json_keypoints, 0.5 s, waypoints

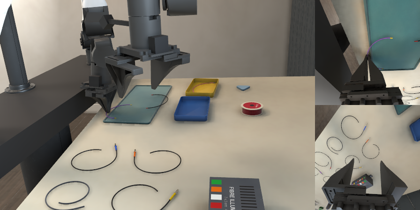R 418 -206 165, -1 -2 -100, 61 79 -2, 75. L 224 30 13, -6 -14 -99, 100 3 -7, 2. Camera 661 -813 380, -30 88 -36, 95 29 -7
{"right": {"points": [419.0, -203.5, 285.2, 388.9, -243.3, 166.2, 447.0, -168.1, 164.3]}, "left": {"points": [231.8, 47.4, 131.5, 235.3, 30.6, 12.2, 213.3, 30.1, 13.7]}}

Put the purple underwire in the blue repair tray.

{"right": {"points": [418.9, -203.5, 285.3, 388.8, -243.2, 166.3, 446.9, -168.1, 164.4]}, "left": {"points": [250.5, 51.4, 165.6, 252.3, 36.0, 46.1, 231.2, 35.4, 47.8]}}
